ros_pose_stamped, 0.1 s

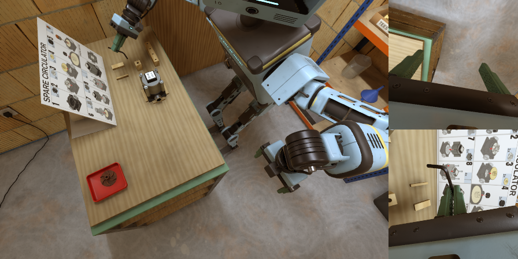R 564 -259 205, 74 23 -63, 61 17 78, 4. L 307 463 232, 0 0 -100, 0 100 0, 110. Base. Camera 589 470 838, -21 -36 -91, -89 46 3
right_pose: {position: {x: 0.5642, y: -0.2594, z: 0.2048}, orientation: {x: 0.541, y: 0.723, z: 0.349, w: 0.250}}
right_gripper: {position: 0.0042}
left_pose: {position: {x: 0.3067, y: 0.4630, z: 0.2317}, orientation: {x: 0.000, y: 1.000, z: 0.000, w: 0.001}}
left_gripper: {position: 0.1100}
base: {forward: 0.0000, left: 0.0000, turn_left: 0.000}

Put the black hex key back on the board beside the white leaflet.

right_pose: {position: {x: 0.5657, y: -0.2638, z: 0.2001}, orientation: {x: 0.697, y: 0.586, z: 0.386, w: 0.149}}
right_gripper: {position: 0.0000}
left_pose: {position: {x: 0.3068, y: 0.4631, z: 0.2313}, orientation: {x: 0.000, y: 1.000, z: 0.000, w: 0.001}}
